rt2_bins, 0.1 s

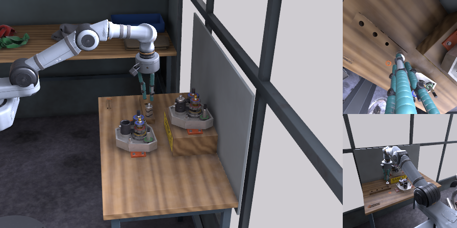R 719 90 128, 5 8 -100, 99 -11 4, 26. Base. Camera 519 -1633 1020, 15 86 -49, 99 -16 2

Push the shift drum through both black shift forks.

0 128 129 126 128 128 128 204 128 128 128
